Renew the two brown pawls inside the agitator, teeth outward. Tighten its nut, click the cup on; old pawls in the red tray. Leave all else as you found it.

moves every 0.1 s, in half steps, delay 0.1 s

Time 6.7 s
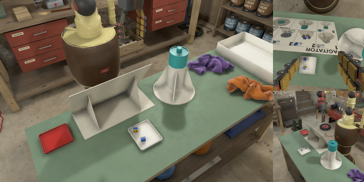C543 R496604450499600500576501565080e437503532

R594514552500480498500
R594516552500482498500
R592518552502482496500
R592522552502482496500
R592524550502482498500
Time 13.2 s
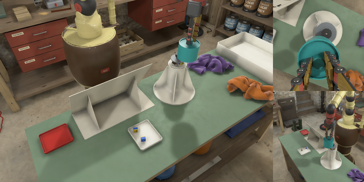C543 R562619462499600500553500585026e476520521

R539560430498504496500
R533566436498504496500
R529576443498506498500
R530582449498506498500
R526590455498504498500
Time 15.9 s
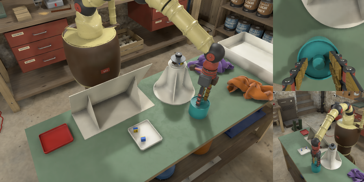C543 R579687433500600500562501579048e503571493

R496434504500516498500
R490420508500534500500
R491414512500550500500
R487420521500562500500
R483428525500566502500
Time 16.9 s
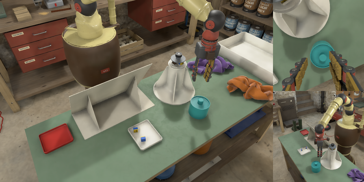C543 R574654442501600499600499505048e494546502

R476458537502564500500
R476460539502566502500
R474462541500566502500
R472464541500564500500
R470464543500564500500
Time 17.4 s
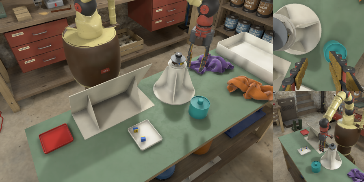C543 R568644453500600499584499446048e487534510

R468466548502566500500
R468468552502566500500
R466472554502564500500
R463476558500560502500
R463478556500554502500
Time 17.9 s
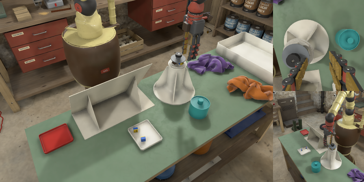C543 R560636466501600499538499407048e478523519

R468486548502540500500
R476494537502526500500
R483500525502516502500
R489500515500510502500
R494498508
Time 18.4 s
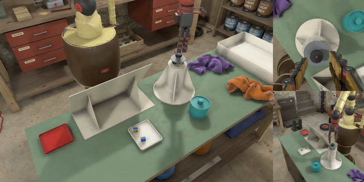C543 R553634477500600499505499400048e472518526

R496496504
hold
hold
R496512500
R494528502500500498500
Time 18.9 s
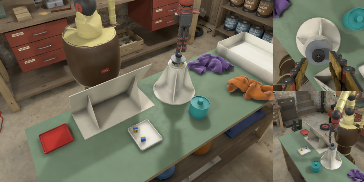C543 R553634478500600499503499400048e471517527

R494536502
R496532500
R498524500
R498516500
hold
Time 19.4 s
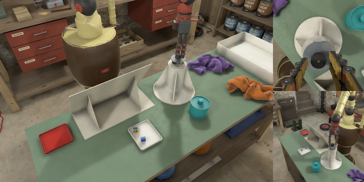C543 R552644478500600499503499400048e474520525

R496500502
hold
R496496500500500500460
R498496500500500500460
R498496500500500500460
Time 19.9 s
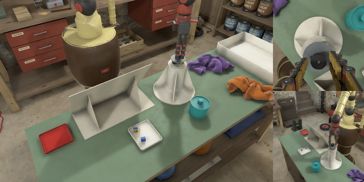C543 R552644478500600499503499400048e474520525

hold
R496496502500500500460
R496496502500500500465
hold
hold
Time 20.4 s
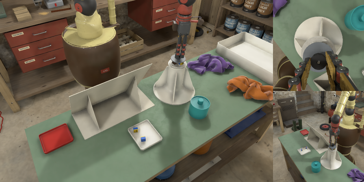C543 R552644478500600499503499400032e474520525

hold
hold
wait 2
R496500500
R496502500500498500500
R496502500500484500500
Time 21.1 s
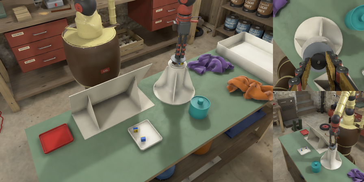C543 R552644478500600499502499400032e474520525

R496502500500468500500
R496502500500448500500
R496502500500430500500
R496500500500410500500
R496500502502396500500
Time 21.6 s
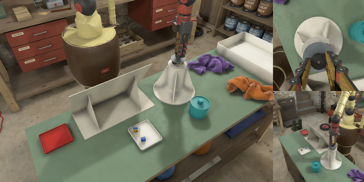C543 R552644478500600499538499408032e474520525

R496498502502390500500
R496496502500390500500
R496496502500392500500
R496496502500394500500
R496496502500396502500
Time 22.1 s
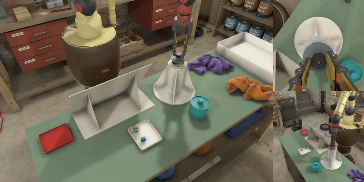C543 R552644478501600499598499482032e474520525

R496496502500396502500
R496496502500396502500
R496496502500396502500
R496496502500396502500
R496496502500398502500
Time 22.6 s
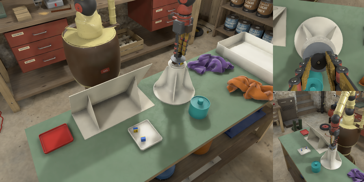C543 R553644478501600499569500572032e474520525

R496496502500398500500
R494496502500396500500
R494496502500396500500
R496496500500396500500
R496496500500396500500
